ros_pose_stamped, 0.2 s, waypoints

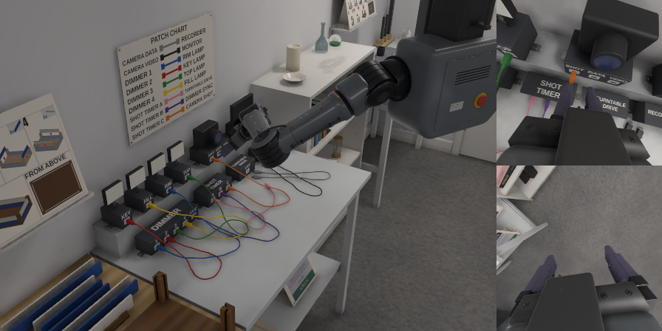R 448 -488 175, 0 0 -100, 0 -100 0, 94. L 563 459 164, 54 39 -75, 58 -81 0, 28. Base. Camera -1008 1194 1126, 76 -40 -51, -47 -88 0
right_pose: {position: {x: 0.4482, y: -0.4883, z: 0.1752}, orientation: {x: -1.000, y: 0.000, z: 0.000, w: 0.000}}
right_gripper: {position: 0.0940}
left_pose: {position: {x: 0.5627, y: 0.4593, z: 0.1638}, orientation: {x: -0.891, y: -0.286, z: -0.336, w: 0.109}}
left_gripper: {position: 0.0283}
base: {forward: 0.0000, left: 0.0000, turn_left: 0.000}

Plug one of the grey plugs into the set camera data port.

right_pose: {position: {x: 0.4484, y: -0.4895, z: 0.1759}, orientation: {x: -1.000, y: 0.000, z: 0.000, w: 0.000}}
left_pose: {position: {x: 0.5589, y: 0.4134, z: 0.1639}, orientation: {x: -0.867, y: -0.356, z: -0.323, w: 0.132}}
left_gripper: {position: 0.0309}
base: {forward: 0.0002, left: 0.0001, turn_left: 0.000}
